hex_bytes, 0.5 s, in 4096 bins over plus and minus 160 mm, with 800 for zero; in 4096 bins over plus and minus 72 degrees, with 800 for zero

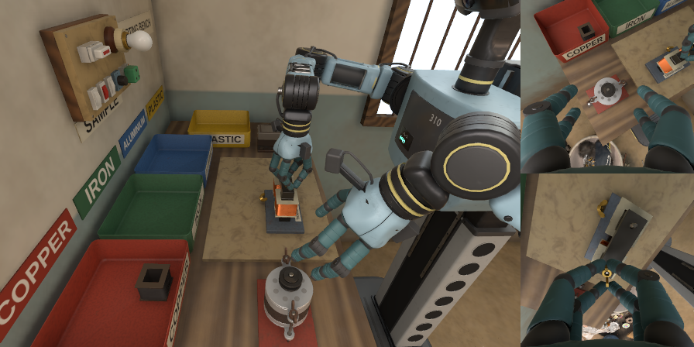R 88 412 551, 0 100 0, 88 0 48, 0, tips 19 -9 130, 19 6 130, -19 8 131, -19 -7 131. L 102 314 278, -46 85 26, 48 -1 88, 80, tips 19 48 131, 19 -48 131, -19 -48 131, -19 48 131. Base. Camera 564, 2 58 81, 100 -4 0

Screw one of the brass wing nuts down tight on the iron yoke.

7FC80281B7FC802A40FFF800800800800800800800800800800800800800800800800800800496800800800800800800800800800800800800800800800
